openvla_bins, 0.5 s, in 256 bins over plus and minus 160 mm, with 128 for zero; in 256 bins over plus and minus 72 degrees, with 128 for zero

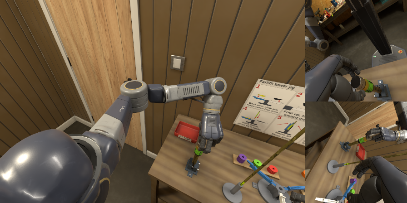R 422 298 345, 26 54 80, -74 -42 52, 43, tips 15 18 124, 23 76 125, 6 76 125, -10 40 66, -22 39 60. L 203 173 543, 0 78 62, 14 -62 77, 38, tips 15 -20 124, 24 -73 126, 6 -73 125, -10 -40 66, -22 -40 59. Base. Camera 692, 0 -78 -63

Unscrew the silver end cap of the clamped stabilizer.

128 128 128 128 128 128 115 128 128 128 128 128 128 128 128 128 128 128 128 128 128 128 128 128 128 128 128 128 32 128 126 128 128 134 128 128 133 128 128 128 128 128 128 128 128 128 128
